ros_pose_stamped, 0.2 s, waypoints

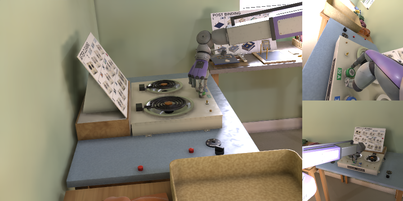R 679 -30 87, 0 -1 -100, 33 94 -1, 17, tips 15 22 122, 15 71 123, 6 36 85, -9 31 78, -18 32 70. Base. Camera 732 1395 662, 11 -91 -39, -99 -9 -8
pose: {position: {x: 0.6794, y: -0.0300, z: 0.0869}, orientation: {x: -0.169, y: -0.986, z: 0.005, w: 0.000}}
gripper: {position: 0.0170}
thumb: {thumb_x: 0.0150, thumb_y: 0.0217, thumb_z: 0.1219}
index: {index_x: 0.0151, index_y: 0.0713, index_z: 0.1232}
middle: {middle_x: 0.0061, middle_y: 0.0360, middle_z: 0.0855}
ring: {ring_x: -0.0089, ring_y: 0.0311, ring_z: 0.0784}
little: {little_x: -0.0183, little_y: 0.0320, little_z: 0.0701}
base: {forward: 0.0000, left: 0.0000, turn_left: 0.000}

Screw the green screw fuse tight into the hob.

pose: {position: {x: 0.6800, y: -0.0301, z: 0.0873}, orientation: {x: 0.277, y: -0.961, z: 0.000, w: 0.002}}
gripper: {position: 0.0087}
thumb: {thumb_x: 0.0151, thumb_y: 0.0288, thumb_z: 0.1215}
index: {index_x: 0.0150, index_y: 0.0658, index_z: 0.1225}
middle: {middle_x: 0.0060, middle_y: 0.0361, middle_z: 0.0857}
ring: {ring_x: -0.0091, ring_y: 0.0309, ring_z: 0.0769}
little: {little_x: -0.0178, little_y: 0.0322, little_z: 0.0697}
base: {forward: -0.0006, left: 0.0003, turn_left: 0.000}
